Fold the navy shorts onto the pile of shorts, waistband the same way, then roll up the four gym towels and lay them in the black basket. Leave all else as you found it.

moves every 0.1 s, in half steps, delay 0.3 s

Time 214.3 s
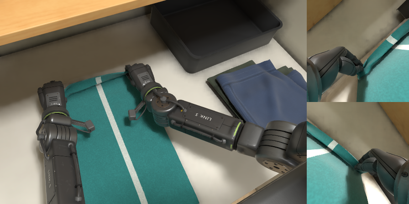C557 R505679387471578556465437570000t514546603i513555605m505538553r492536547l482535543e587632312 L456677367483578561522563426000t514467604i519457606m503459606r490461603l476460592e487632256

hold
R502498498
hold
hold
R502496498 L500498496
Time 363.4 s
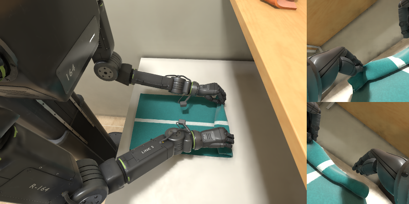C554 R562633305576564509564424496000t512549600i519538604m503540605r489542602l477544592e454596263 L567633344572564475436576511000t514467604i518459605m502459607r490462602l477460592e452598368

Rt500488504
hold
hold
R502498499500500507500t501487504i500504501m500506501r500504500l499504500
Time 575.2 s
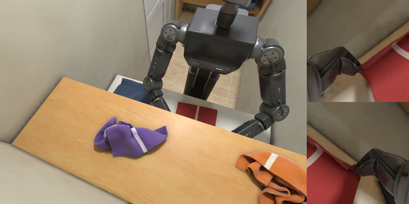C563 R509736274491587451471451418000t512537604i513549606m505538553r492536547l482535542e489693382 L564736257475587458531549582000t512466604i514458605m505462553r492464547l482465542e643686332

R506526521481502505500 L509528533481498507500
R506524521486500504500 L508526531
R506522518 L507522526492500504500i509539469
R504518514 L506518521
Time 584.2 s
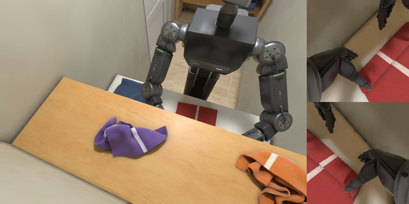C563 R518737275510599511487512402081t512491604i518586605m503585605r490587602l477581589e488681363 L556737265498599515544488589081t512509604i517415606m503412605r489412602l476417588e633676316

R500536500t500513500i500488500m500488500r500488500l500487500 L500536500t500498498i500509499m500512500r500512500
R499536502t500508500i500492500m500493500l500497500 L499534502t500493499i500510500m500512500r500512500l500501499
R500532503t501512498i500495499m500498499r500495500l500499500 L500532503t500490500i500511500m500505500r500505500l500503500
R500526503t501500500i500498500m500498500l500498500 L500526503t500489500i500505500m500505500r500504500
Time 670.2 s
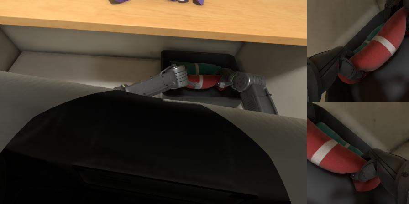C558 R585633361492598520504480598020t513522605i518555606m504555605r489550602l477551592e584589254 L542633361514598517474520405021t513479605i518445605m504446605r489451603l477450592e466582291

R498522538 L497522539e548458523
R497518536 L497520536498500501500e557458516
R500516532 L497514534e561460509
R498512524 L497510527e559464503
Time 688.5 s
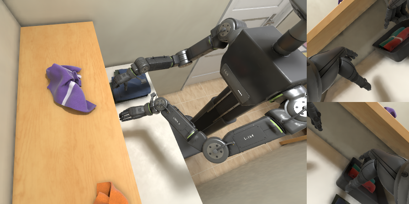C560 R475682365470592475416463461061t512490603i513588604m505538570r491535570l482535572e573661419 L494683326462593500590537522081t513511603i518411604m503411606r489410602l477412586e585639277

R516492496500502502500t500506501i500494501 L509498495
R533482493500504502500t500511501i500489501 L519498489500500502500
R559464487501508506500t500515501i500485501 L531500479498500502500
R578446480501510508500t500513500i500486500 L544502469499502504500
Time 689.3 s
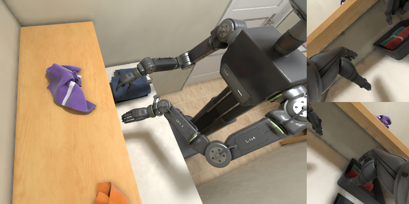C560 R483677363467591477416460464035t513506605i513571605m505536563r492533555l482532550e579664418 L499683323461592500590538522081t513511603i518411604m503411606r489410602l477412586e587640273

R528392457504502501500t500503500i500496500 L556502453e545500447
R520386459504500501500t501500500i500501500e439484459 L554502458497500505500e543498451
R517390463504498501500t500501500e424472479 L551502460497500505500e542498455
R515392467e414462493 L549500462497500505500
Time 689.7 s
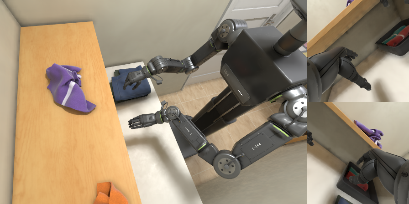C560 R492662356463591481415458467027t512511605i513566605m505536562r492533555l482532550e584667412 L508683316457590498588542520081t513511603i518411604m503411606r489410602l477412586e595642264

R515396463502496502500e367412570 L545500465497502505500
R513406468502496502500e334346632 L542500469499502504500
R511422476504498499500e328298651 L538500472499502504500
R508432485503500495500e354276619 L536498472499500504500
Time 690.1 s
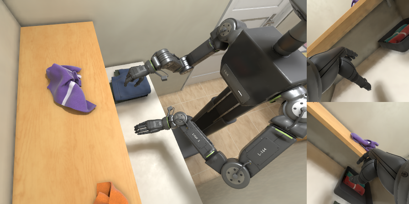C560 R495645350462591482416458466027t513512605i513566605m505536562r492533555l482532550e573664408 L516683309455589497587545519081t513511603i518411604m503411606r489410602l477412586e602642257

R503428481504502489500e381268568 L542498468497498505500
R498416470506502485500e406278522 L547498461496496503500
R485410456508502483500e428306478 L550498458496494503500
R473408443507500481500e448340451 L550496458496494503500
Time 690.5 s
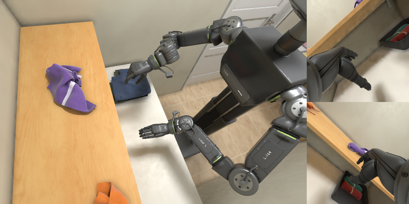C560 R496631345461591484417458464027t513512605i513567605m505536562r492533555l482532550e548638426 L521683304453588497586547518081t513511603i518411604m503411606r489410602l477412586e608641251

R458412434507500479500e459360431 L550496458495494505500
R445420429509500476500e472370419 L550496456495494505500
R433436427510500474500e482378406 L552494454495494505500
R422446427510502472500e493388396 L554490454495494505500
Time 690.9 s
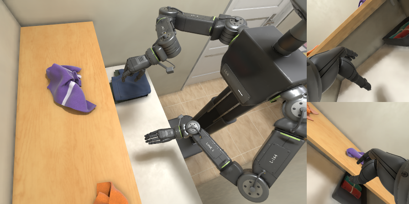C560 R494618337469594488413467463027t513512605i513567605m505536562r492533555l482532550e535606427 L529683297452587493585549519081t513511603i518411604m503411606r489410602l477412586e615640246

R419460433510502474500e500408389 L550492456496494503500
R423470443509502476500e503436386 L543492461496494503500
R435482457506502483500e506464402 L534494471
R451490469504502487500 L525496480496496503500
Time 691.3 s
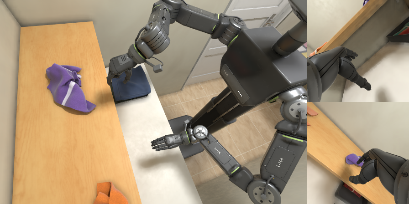C560 R483609326484599494409483462027t513512605i513567605m505536562r492533555l482532550e530586413 L537682290449586489583552521081t513511603i518411604m503411606r489410602l477412586e623638241

R469496482
L508496497
L502498502500500500500
hold
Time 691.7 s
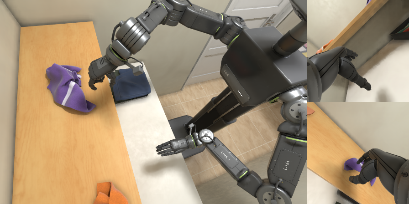C560 R473606319495600498407495463027t513512605i513567605m505536562r492533555l482532550e531577397 L542681285449585487582553522081t513511603i518411604m503411606r489410602l477412586e629635238

hold
L502498502
hold
hold
R503498506
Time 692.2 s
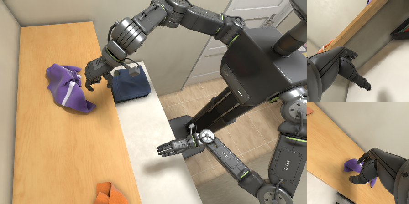C560 R471606318495600498407495463027t513512605i513567605m505536562r492533555l482532550e531577394 L542681284449585486582553522081t513511603i518411604m503411606r489410602l477412586e629635238

hold
hold
hold
hold
R492510499t500503500i500497500
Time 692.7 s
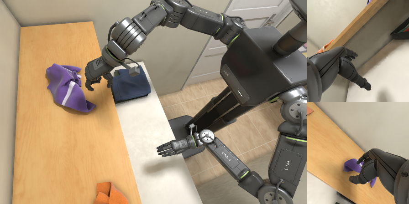C560 R471606318495600498407495463027t513512605i513567605m505536562r492533555l482532550e531577394 L543681284449585487582553522081t513511603i518411604m503411606r489410602l477412586e629635238

R479524495500500498500t500505500i500495500
R464544491502502498500t501518497i501482497m500500498r500501498l501501498
R458558490501502496500t500504500i500496500m500501500r500501500l501500500
R460570490501502496500t500497500i500504500m500500501r500500501
R467578493501504496500i499509501l500500501
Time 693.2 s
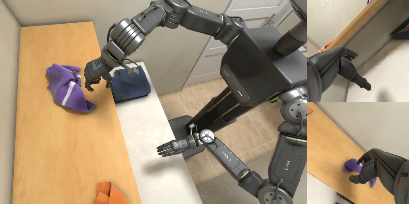C560 R470607318495600498407495463023t513514605i513564605m505536562r492533555l482532550e531578393 L543681284449585486582553522081t513511603i518411604m503411606r489410602l477412586e629635238

R475578496
R484572498502504498500
R492558501
R496544503
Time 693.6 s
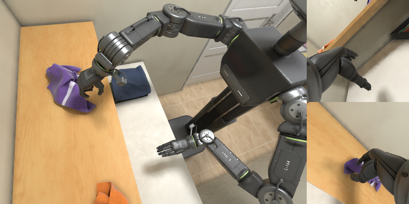C560 R463618316499600499407499464019t513517604i513562605m506536562r492534556l482532550e531584386 L542681284449585486582553522081t513511603i518411604m503411606r489410602l477412586e629635238

hold
R503512504
hold
hold
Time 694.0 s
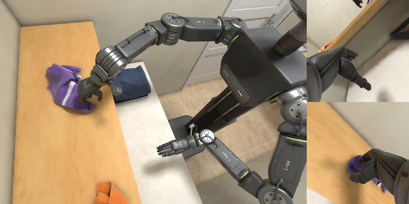C560 R461628316500600500406500466021t513516604i512563605m506536562r492534556l482533550e532589382 L543681284449585487582553522081t513511603i518411604m503411606r489410602l477412586e629635238

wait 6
R505502503
R505508503
R505518503
R503524506
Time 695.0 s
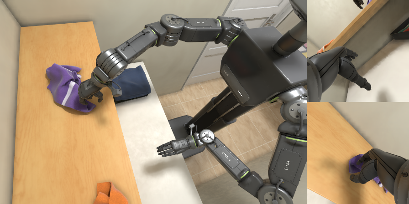C560 R461630316500600500406500466021t513516604i512563605m506536562r492534556l482533550e532590382 L542681284449585487582553522081t513511603i518411604m503411606r489410602l477412586e629635238

R505528505
R505530505
R505528503
R505524503e501506496
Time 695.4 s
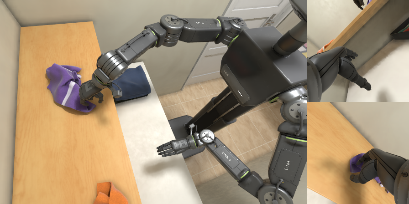C560 R461632316500600500406500466021t513516604i512563605m506536562r492534556l482533550e531591383 L543681284449585487582553522081t513511603i518411604m503411606r489410602l477412586e629635238

R505518503
R505514503
hold
hold
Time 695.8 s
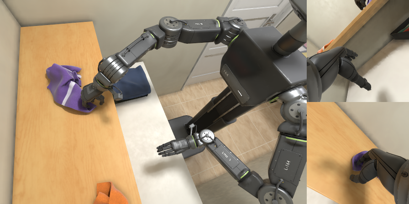C560 R461637316500600500406500466021t513516604i512563605m506536562r492534556l482533550e531593384 L542681284449585487582553522081t513511603i518411604m503411606r489410602l477412586e629635238

hold
hold
Rt500505500i500496500
hold
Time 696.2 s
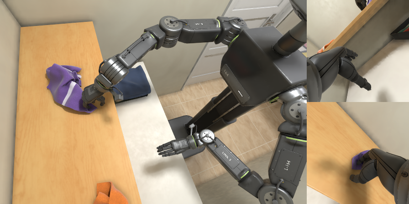C560 R461638316499600500406499466022t513516604i512564605m506536562r492534556l482533550e531593384 L543681284449585486582553522081t513511603i518411604m503411606r489410602l477412586e629635238

Rt500505500i500496500
Rt500504500i501496500
Rt500504500i501496500
Ri501496500
Rt500503500i500496500
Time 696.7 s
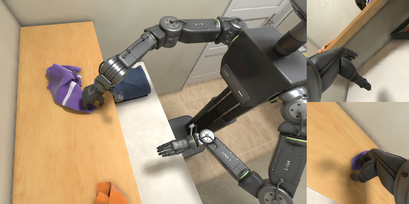C560 R461638316499600500406499466017t513520604i512563605m506536562r492534556l482533550e531593384 L543681284449585487582553522081t513511603i518411604m503411606r489410602l477412586e629635238

Rt500503500i500496500
R502504502t500503500i500495500
Rt499503500i500495500
Rt499503500i500494500
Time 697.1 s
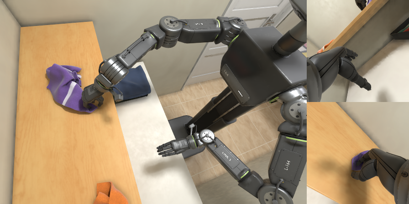C560 R461638316499600500406499466011t513525604i512561605m506536562r492534556l482533550e531593384 L543681284449585487582553522081t513511603i518411604m503411606r489410602l477412586e629635238

Rt500503500i501494500
Rt500504500i501493500
Rt500504500i501493499
Rt500504500i501492499
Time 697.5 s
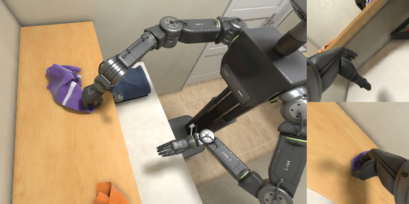C560 R461638316499600500406499466007t512528604i512559606m506536562r492534556l482533550e531593383 L543681284449585487582553522081t513511603i518411604m503411606r489410602l477412586e629635238

Rt500504500i501492499
Rt500504500
Rt500504500i501494500
Rt500505500
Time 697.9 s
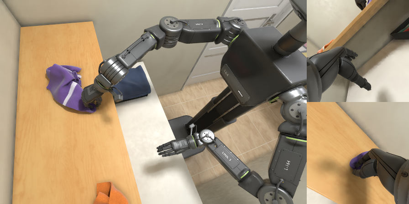C560 R461638316499600500406499466000t512532604i513553606m506536562r492534556l482533550e531593383 L543681284449585487582553522081t513511603i518411604m503411606r489410602l477412586e629635238

Rt500505500i500499500
Rt501505499i501496499
Rt502517492i503480492m500500499r500500498l500500499
R503504504t505533482i507465481m500500497l500500498
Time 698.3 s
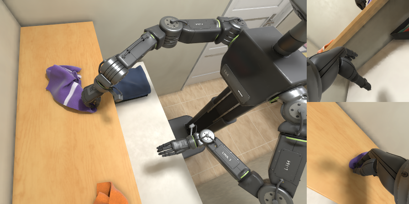C560 R461638316499600500406499466000t512536605i513550606m506536562r492534556l482533550e531593383 L543681284449585487582553522081t513511603i518411604m503411606r489410602l477412586e629635238

R503494504500500500500t506539472i506460470r500500497
R503478504498500502500t508532477i503470476m500500497l501500498
R505456505497500507500t509529479i505478482m500500498r500500498l501501498
R507440509497500509500i504483486m500500498r500500498
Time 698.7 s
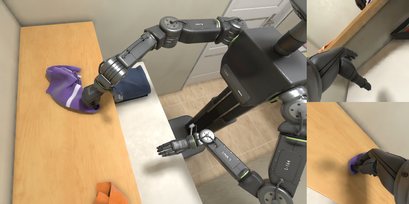C560 R461639316500600500406500466000t510548601i517535601m505538561r492534554l482533549e531593383 L542681284449585486582553522081t513511603i518411604m503411606r489410602l477412586e629635238

R508432511496500511500t510526481m500500498r500500498l500500498
R508432513496500513500m500500498r500500498l500500498
R508430511494500515500t510524482r500500498
R506432511492500517500r500500498l500500498
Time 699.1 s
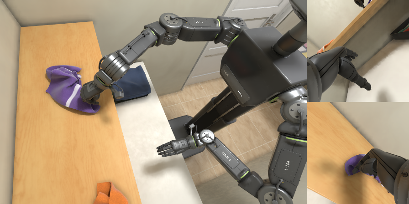C560 R461632316496600499406496466000t508552598i517527596m505541559r492534552l483534547e531591386 L542681284449585487582553522081t513511603i518411604m503411606r489410602l477412586e629635238

R506436511492500517500t506505497i500498500m500498499r500501499l500501499
R506444513494500515500t506504497m500497500
R506454511496500513500t506503498r500502500
R505466509497500509500t508522482i505478480m500497500l500500501e502482514
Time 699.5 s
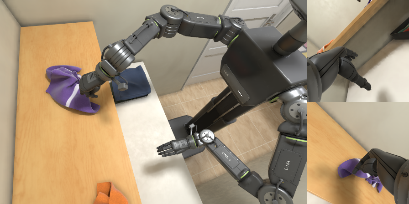C560 R461621318488599496407487466000t509554597i517526596m505543559r492533549l482534544e530587391 L542681284449585487582553522081t513511603i518411604m503411606r489410602l477412586e629635238

R505480507i506478480m500499499l500500499
R505490505498500502500t508521483i505481482r499501499
Rt508518486i502491493r499501498
R502498502t508517487i501494495m500498499l500501499
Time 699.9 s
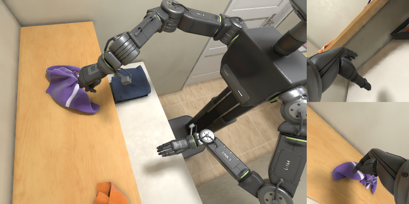C560 R462614319481598494408480467000t509553597i517525596m505541559r492535549l482534545e530584395 L543681284449585486582553522081t513511603i518411604m503411606r489410602l477412586e629635238

Rt507516488r500500499
Rt507516488i502492492
R504504499500504502500t505512491i501496496l500500501
R508512497499512504500t501494502i498513507m500497502r500499503l501498502
R513526492499522506500t500472509i495531513m501494504r500497505l500499504
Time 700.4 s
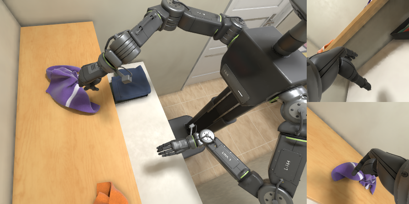C560 R462613319480598493408479467000t510556595i519519592m505543558r491536547l482535543e530582396 L542681284449585486582553522081t513511603i518411604m503411606r489410602l477412586e629635238

R516538487499534508500t502464510i495540513m501496503r500499504l500499504
R520546483500540512500t502467508i497534510m501497501l500499503
R519550481498544514500t504477504i497523504m500498501r500500502l500500501
R519548481498544514500t502491500l500500501
